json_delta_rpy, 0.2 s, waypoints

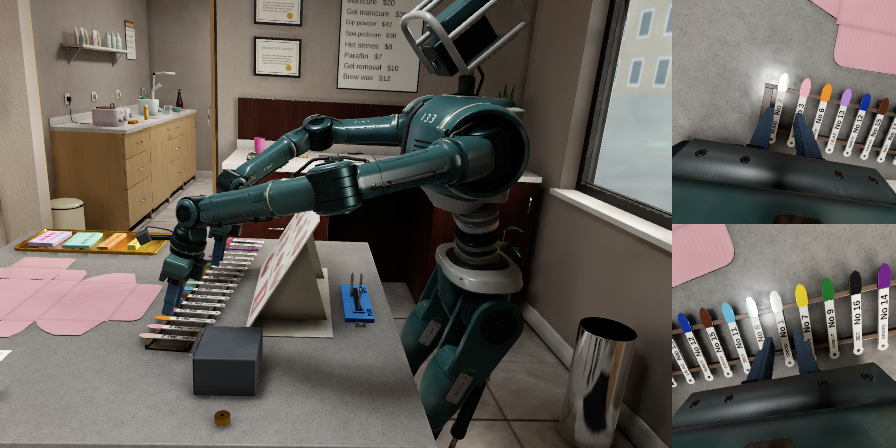R 610 -113 68, 19 -3 -98, -9 -100 1, 28. L 646 209 84, 27 -3 -96, -9 -100 1, 28. Base. Camera 375 1177 547, -6 -96 -28, -100 4 5

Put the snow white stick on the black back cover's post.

{"right": {"position": {"x": 2.1, "y": 2.5, "z": -23.2}, "rotation": {"roll": 0.3, "pitch": 0.0, "yaw": 0.0}}, "left": {"position": {"x": 0.1, "y": 0.0, "z": 0.0}}, "base": {"forward": -0.1, "left": 0.0, "turn_left": 0.0}}
